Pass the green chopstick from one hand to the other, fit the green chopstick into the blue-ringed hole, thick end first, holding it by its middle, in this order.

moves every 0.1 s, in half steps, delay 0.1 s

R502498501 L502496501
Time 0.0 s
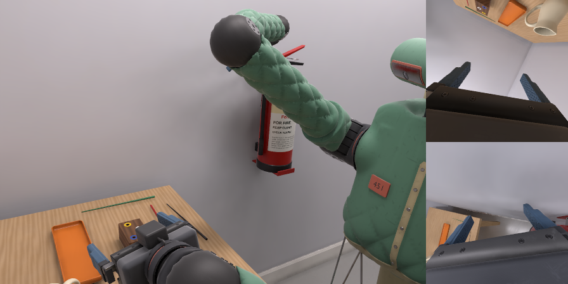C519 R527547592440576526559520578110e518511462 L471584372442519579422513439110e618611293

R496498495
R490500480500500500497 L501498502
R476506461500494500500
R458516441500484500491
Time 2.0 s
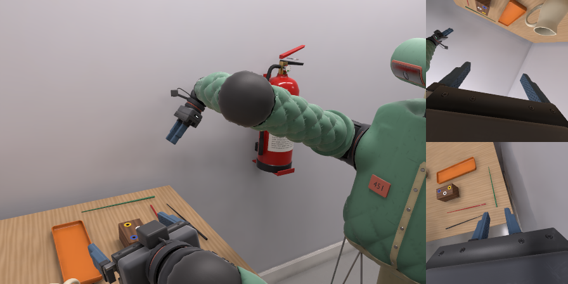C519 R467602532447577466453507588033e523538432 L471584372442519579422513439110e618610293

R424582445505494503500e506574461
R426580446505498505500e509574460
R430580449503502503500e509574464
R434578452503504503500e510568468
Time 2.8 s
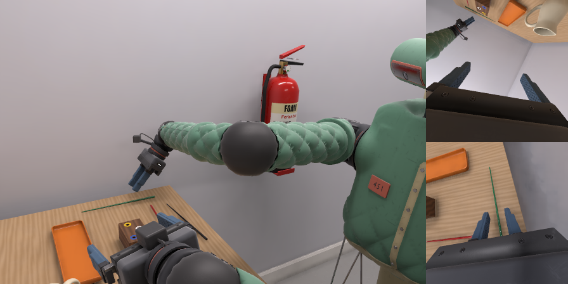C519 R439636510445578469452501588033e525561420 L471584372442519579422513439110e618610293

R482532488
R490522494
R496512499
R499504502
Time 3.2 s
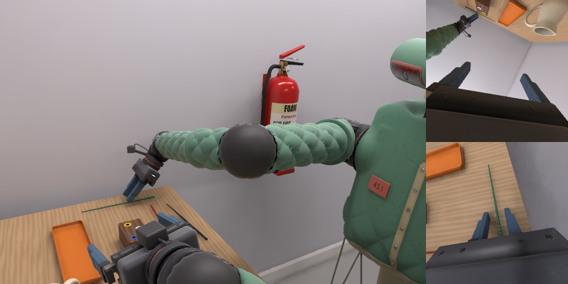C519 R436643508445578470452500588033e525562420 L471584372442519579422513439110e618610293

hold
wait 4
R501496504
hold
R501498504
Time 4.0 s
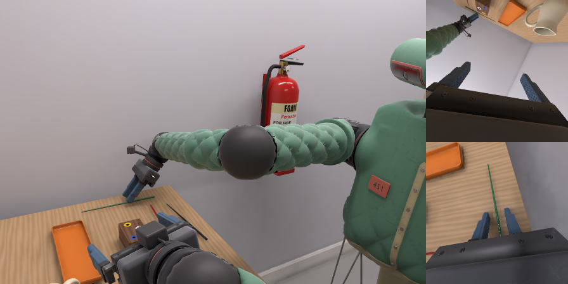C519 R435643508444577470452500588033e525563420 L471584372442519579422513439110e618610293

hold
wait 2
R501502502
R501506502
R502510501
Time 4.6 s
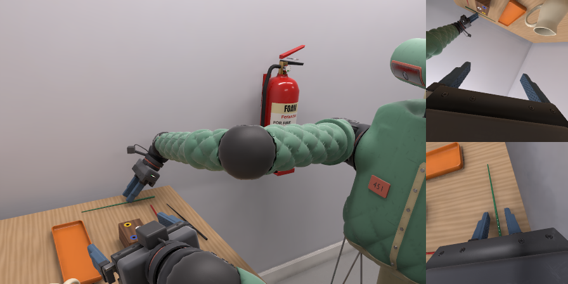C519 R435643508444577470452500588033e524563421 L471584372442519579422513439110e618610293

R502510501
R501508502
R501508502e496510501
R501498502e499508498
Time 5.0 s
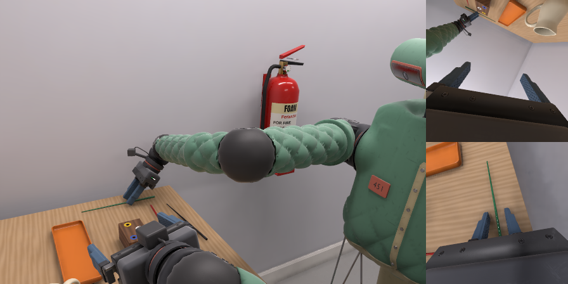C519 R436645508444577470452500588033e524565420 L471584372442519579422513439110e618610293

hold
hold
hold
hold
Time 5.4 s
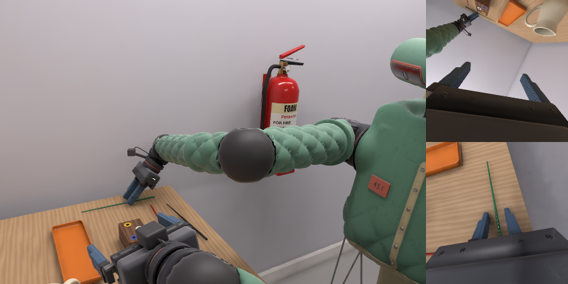C519 R436645508444577470452500588033e524565420 L471584372442519579422513439110e618610293

hold
R501500502500500500490
R501502502500500500467
hold
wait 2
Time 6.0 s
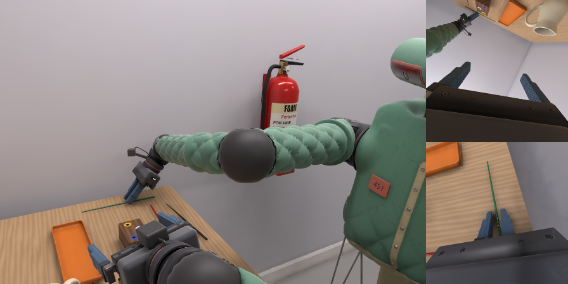C519 R436645508444577470452500588007e524565420 L471584372442519579422513439110e618610293

hold
hold
R504490499 L500494521496502501500
R513476494e512468499 L499488542492506502500
R523450487494494500500e513412515 L498480573487512504500
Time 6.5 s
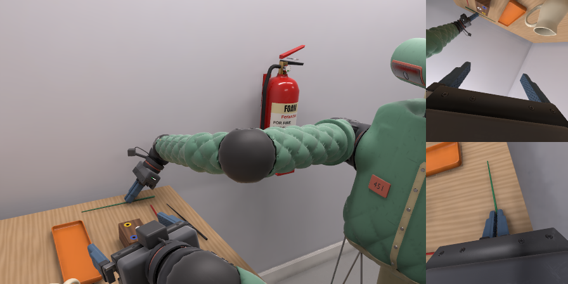C519 R436645508444578470452500588005e525565420 L471584373443520579421512440110e617610293

R536430481487486499500e513376532 L498474596481516507496
R543416475479474498500e506386542 L498474617478522510500
R548414470472466496500e499414542 L497478621474526511485
R547414468471460492500e494428545 L495480622472528512500
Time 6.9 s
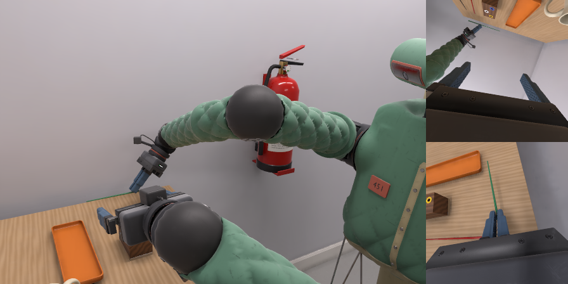C519 R443631503448574458444507582005e528541426 L470580393451527583414501449109e606604298

R549414467470456490500e493434548 L497480621471532514485
R553414468474456489500e503420553 L498484619469534515500
R558418469480458489500e520390569 L501488612471534516482
R562418470488462493500e542370575 L501488608472536518500
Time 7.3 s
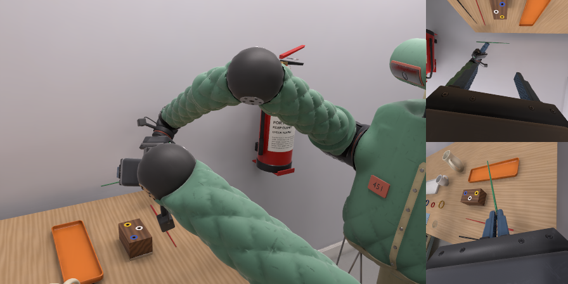C519 R453614496470566431424526559005e529523436 L469577419468542585405483472080e588595310

R562422470496466499500e561372574 L502494610471540521482
R556434472501476504500e569390559 L501500608471542521500
R545452477506484507500e563428530 L502504603472542520492
R534468482507490509500e544462508 L501512599476540519500
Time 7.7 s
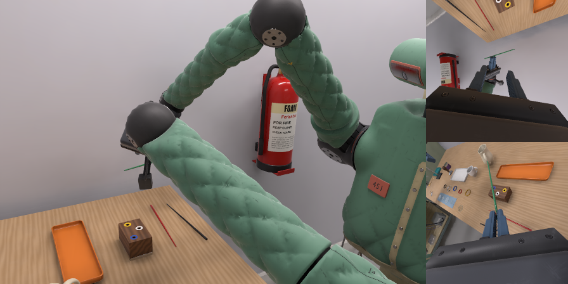C519 R466598489487563423413530538005e542495451 L468576442485557581406466506043e571587326

R521484488504496507500e525482501 L500518589480536518500
R512490492503498503500e509494502 L501526579483528515500
L503528568489520512500
L503522547495510505500
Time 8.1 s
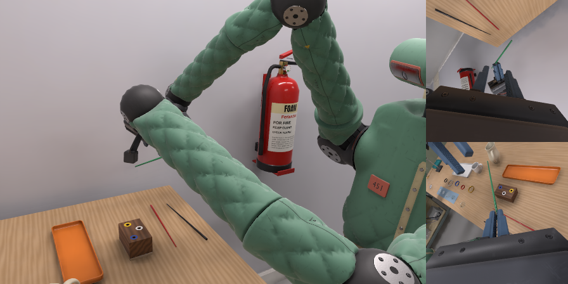C519 R470594487488565425410524535005e551488453 L468581463498568573417458537035e559582343

L504514528
L503506512
L503500503501500502500
R502496499
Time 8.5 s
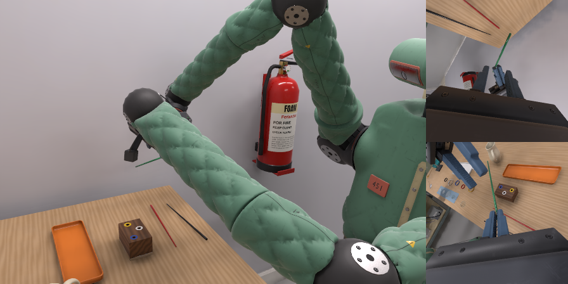C519 R471594487488565425410524535005e552488453 L468585470500569572420457542035e556583348

hold
hold
hold
R504496499 L504496499
R505494496 L505494496
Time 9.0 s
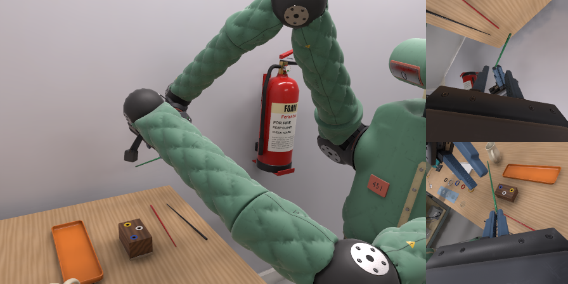C519 R471594487488565425410524535005e551488453 L468585470500569572420457542035e556583348

hold
R503496497 L504494499
hold
hold
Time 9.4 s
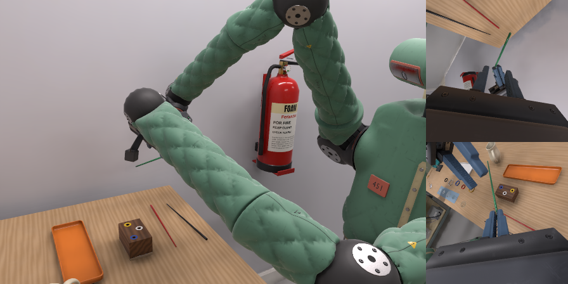C519 R471594486488565425410524535005e552488453 L468585470500569572420457542035e556583348

L504504507
L505514517
L504526530501500498500
L502532537
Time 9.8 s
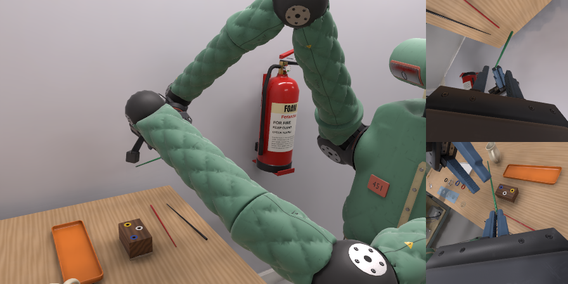C519 R471594486488565425410524535005e552488453 L468587473500569572420457542035e555584349

L502530537
L502524530
L503514518
L505508511
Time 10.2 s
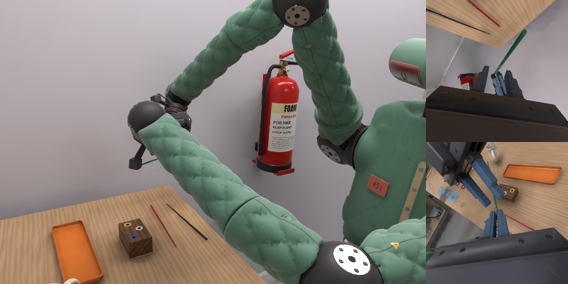C519 R471594486488565425410524535005e552488453 L468594480501569572420457541035e553588353

R504496499 L504502505
hold
hold
L504496499500500500465
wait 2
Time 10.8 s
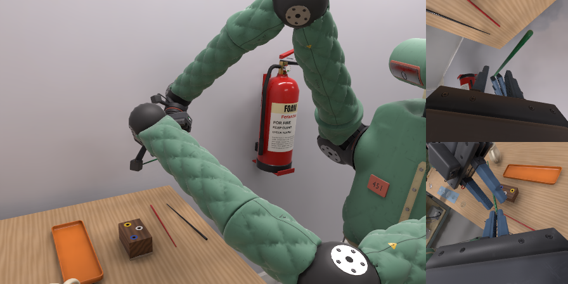C519 R471594486488565425410524535005e552488453 L468595481501569572420457541035e553588354

hold
hold
hold
hold
hold
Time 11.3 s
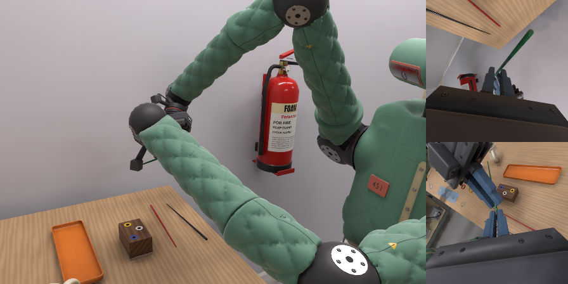C519 R471594486488565425410524535005e552488453 L468595481501569572420457541004e553588354

hold
hold
R504496499500500500531
hold
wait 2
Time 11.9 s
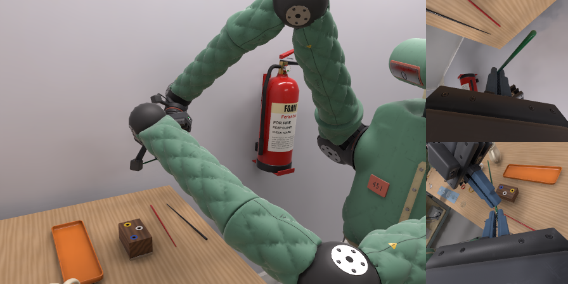C519 R471594486488565425410524535016e552488453 L468595481501569572420457541003e553588354

hold
hold
R503492503 L500496492
R503482510 L494492479501500502500
R500466521499502502500 L489488462499504513500
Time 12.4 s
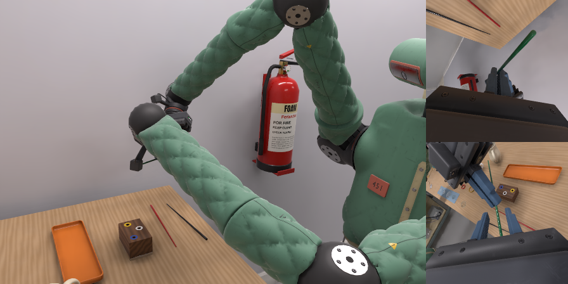C519 R471594486488565425410524535036e552488453 L468595480501569572420457541003e553588353

R497448532500504506500 L486484444497508528500
R491452536501506510500 L483480438495512541500
R483470534500510515500 L483480438489516551500
R479490527500510515500 L484484444485520556500e521494463
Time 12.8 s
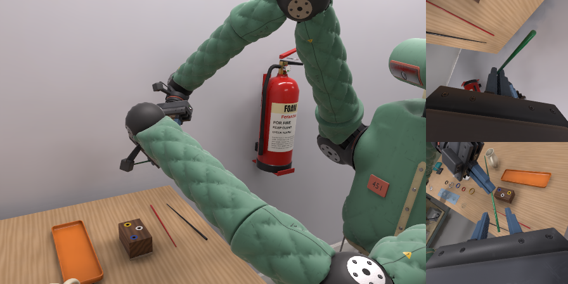C519 R470585492484564425410521538036e555484456 L464592469492570571431444546003e556588347

R482504516501508510500e480508502 L486488450480520555500e521492465
R489508505500504506500e482510503 L487488456476520555500e520490469
L488488458474520553500e518488474
L491488461470520548500e515484479
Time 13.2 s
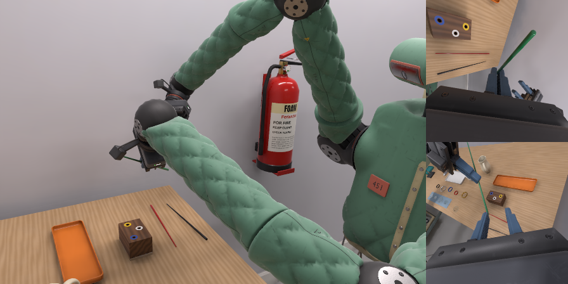C519 R465586496474562426411514543036e553484458 L461590458472572564467431564003e562585338

L493492462467522547500e514482482
L492494465463522544500
R502498501 L492500465460522541500
L493500469457524537500
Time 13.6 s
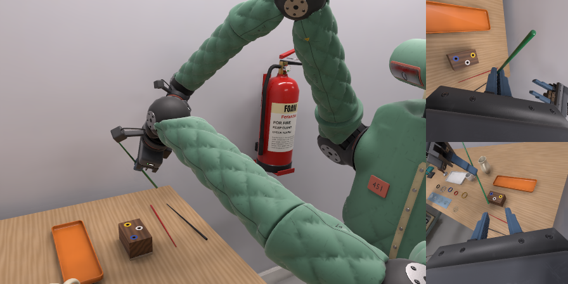C519 R465586496474562426411514543036e553484459 L458589450456573551502443582003e566579333

L496502470453522534500
L496506472456520529500
L497510476457520525500
L499520482463518517500
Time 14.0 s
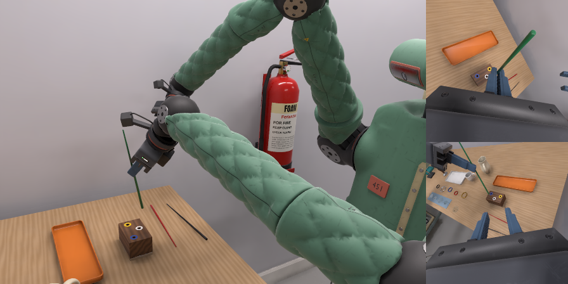C519 R465586497474562426411514543036e553484459 L456590444444575535528477593003e568571331

L501530487474512511500
L502532491487506506500
L503524495494502502500
L504512499
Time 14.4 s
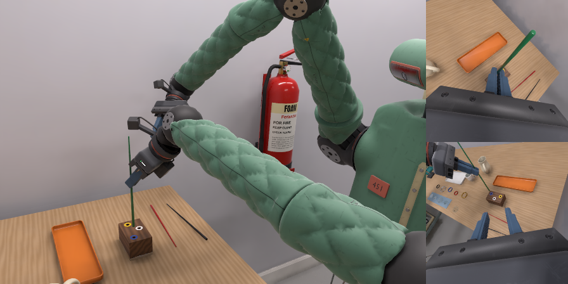C519 R465586497474562426411514543036e553484459 L456597441440576525538499592003e569569331

L502506501
hold
hold
L504498499
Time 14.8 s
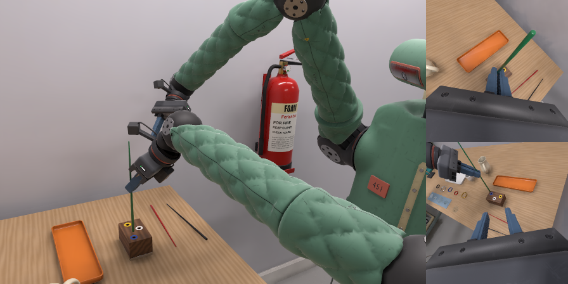C519 R465586497474562426411514543036e553484459 L456599441440576525538500592003e569570331

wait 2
L504504499
L504510499501500502500
L504512499
L504508501
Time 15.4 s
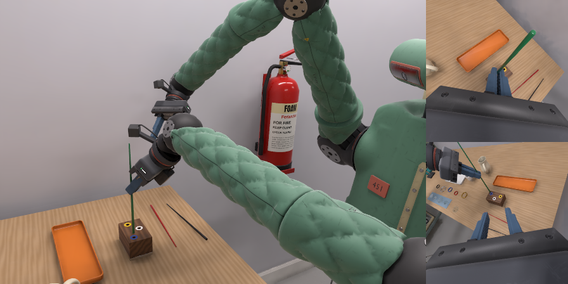C519 R465586497474562426411514543036e553484459 L456601440440576525538500592003e569571330

L504504501
hold
L502498499
hold
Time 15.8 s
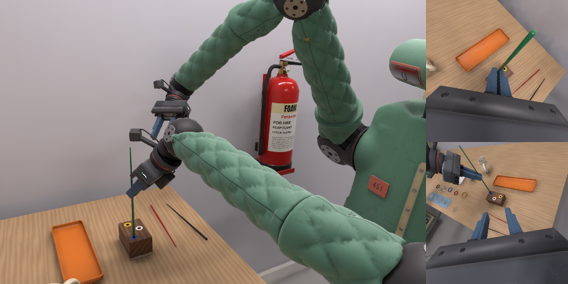C519 R465586497474562426411514543036e553484459 L456603441439575525538500592003e569572330

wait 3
L504498499
hold
L502500499
L502500499
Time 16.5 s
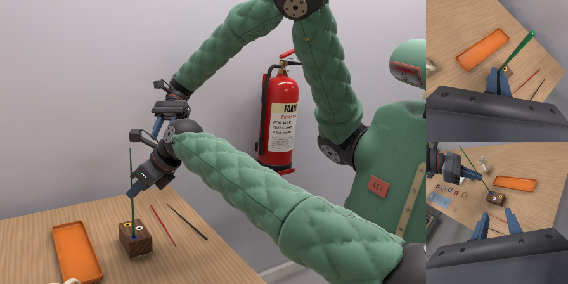C519 R465586497474562426411514543036e553484459 L456603441439575525538500592003e569572330

L504502499
L504502499
L502504499
L502506499
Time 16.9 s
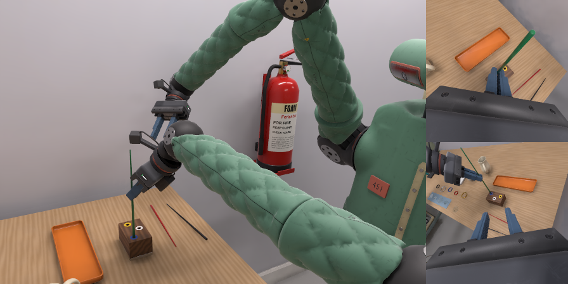C519 R465585497474562426411514543036e553484459 L456604441439575525538500592003e569573330

L504506499
L504508499
L502508499
L502508499
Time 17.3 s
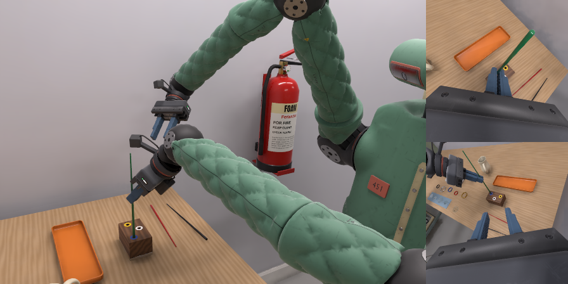C519 R465586497474562426411514543036e553484459 L456606441439575525538500592003e569574330

L502508501
L502508499
L504508499
L504508499
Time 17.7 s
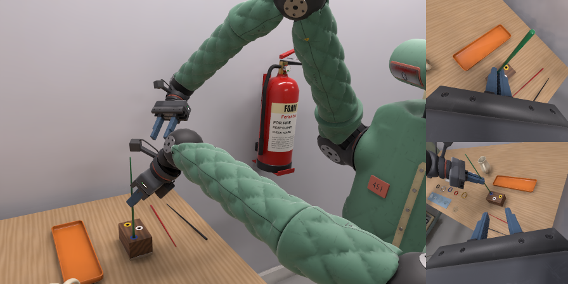C519 R465586497474562426411514543036e553484459 L456609441439576525538500592003e569575330

L502508499
L502508499
L502508499
L504506499
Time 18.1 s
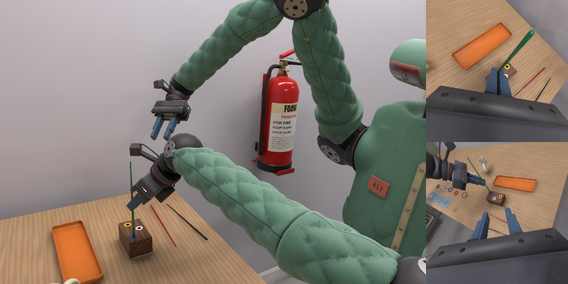C519 R465586497474562426411514543036e553484459 L456612441439576525538500592003e569577330

L504506499
L502508499
L502508499
L502508499
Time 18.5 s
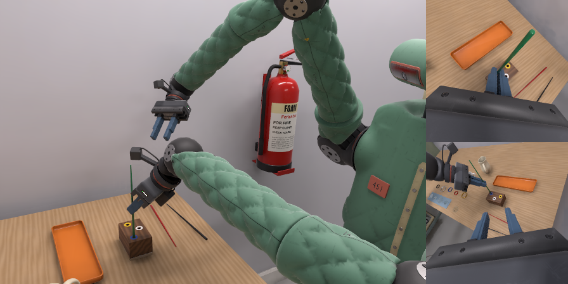C519 R465585497474562426411514543036e553484459 L456613441439575525538500592003e569578329

L502512499
L502498499
hold
hold
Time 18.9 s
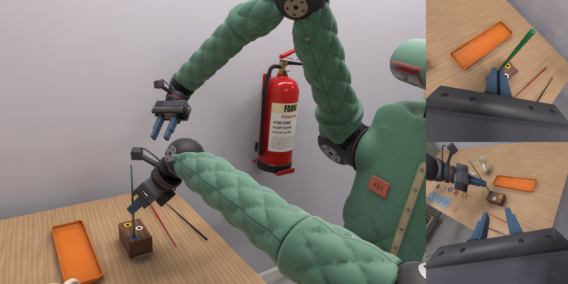C519 R465586497474562426411514543036e553484459 L456613441439575525538500592003e569578329

hold
hold
hold
L504498499500500500532
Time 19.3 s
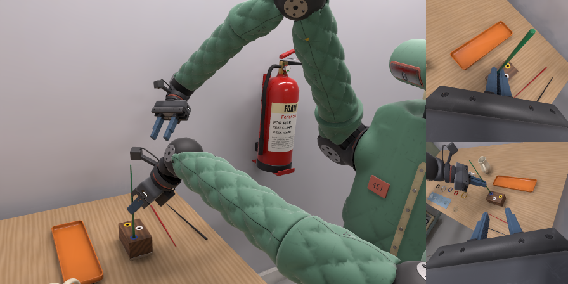C519 R465585497474562426411514543036e553484459 L456613441439575525538500592003e569578329

hold
hold
hold
hold
